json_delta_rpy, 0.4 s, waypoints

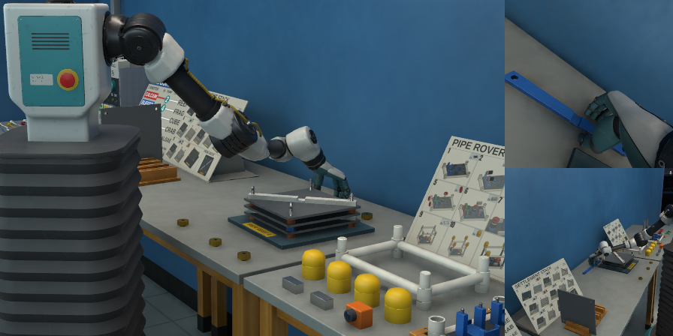R 438 -647 15, 0 0 -100, 53 -85 0, 35, tips 15 22 125, 21 72 125, 4 72 125, -12 73 122, -27 75 109. Base. Camera -1753 -497 615, 97 3 -22, 3 -100 0

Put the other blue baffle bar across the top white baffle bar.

{"arm": {"position": {"x": -0.8, "y": 0.1, "z": -2.6}, "rotation": {"roll": -0.1, "pitch": 0.1, "yaw": 0.0}, "grip": 0.26, "thumb": {"thumb_x": 0.0, "thumb_y": 5.0, "thumb_z": 0.0}, "index": {"index_x": 0.0, "index_y": -5.9, "index_z": 0.0}, "middle": {"middle_x": 0.0, "middle_y": -5.0, "middle_z": 0.0}, "ring": {"ring_x": 0.0, "ring_y": -5.9, "ring_z": 0.0}, "little": {"little_x": 0.0, "little_y": -5.7, "little_z": 0.0}}, "base": {"forward": 0.0, "left": -0.1, "turn_left": 0.0}}
